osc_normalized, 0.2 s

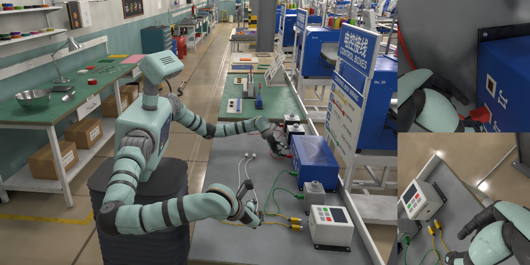R 496 -399 225, 28 93 -25, 51 -36 -78, 12, tips 12 22 105, 13 57 105, 5 37 62. L 666 275 59, 68 -73 -3, 4 -1 100, 16, tips 13 -20 105, 13 -60 105, 5 -36 60. Base. Camera 440 -1138 815, -14 90 -42, 99 14 -3

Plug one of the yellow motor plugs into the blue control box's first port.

[0.000, 0.000, 0.000, 0.000, 0.000, 0.000, 0.70, 0.000, 0.000, 0.000, 0.000, 0.000, 0.000, 0.000, 0.000, 0.000, -0.154, 0.066, 0.180, 0.053, -0.065, -0.068, 0.59, 0.000, 0.000, 0.000, 0.000, 0.000, 0.000, 0.000, 0.000, 0.000, 0.000, 0.000, 0.000]
